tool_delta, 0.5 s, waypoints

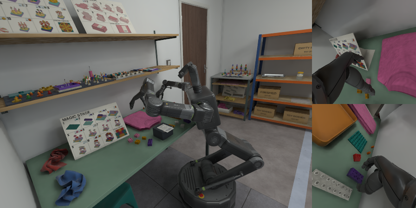R -7 599 1811, -16 97 15, -70 0 -71, 53, tips 15 13 124, 24 81 125, 6 81 125, -10 40 66, -22 39 59. L -182 428 1156, 0 100 0, 100 0 -8, 96, tips 15 12 123, 21 -106 124, 4 -106 125, -13 -107 122, -28 -104 102. Base. Camera 648, -3 34 94, 100 9 0

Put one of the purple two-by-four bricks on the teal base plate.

R503505509500500500501t500500500i500500500m500500500r500500500l500500500 L500500500 B500500500
